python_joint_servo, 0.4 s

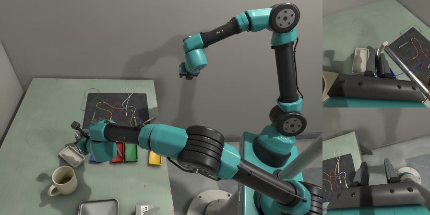R joints -5 23 104 116 -63 110, 555 -303 237, 20 -54 -82, -94 -34 -1, 40. L joints 0 55 65 48 11 105, 889 197 127, 78 -34 -52, -39 -92 3, 10. Camera 496 637 896, 12 -70 -71, -95 -28 12
right.servo_j([-0.081, 0.402, 1.820, 2.019, -1.091, 1.925])
right.gripper.move(0.040)
left.servo_j([-0.008, 0.964, 1.137, 0.830, 0.187, 1.840])
left.gripper.move(0.010)

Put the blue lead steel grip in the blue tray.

left.servo_j([0.030, 1.007, 1.018, 0.600, 0.483, 1.841])
left.gripper.move(0.000)
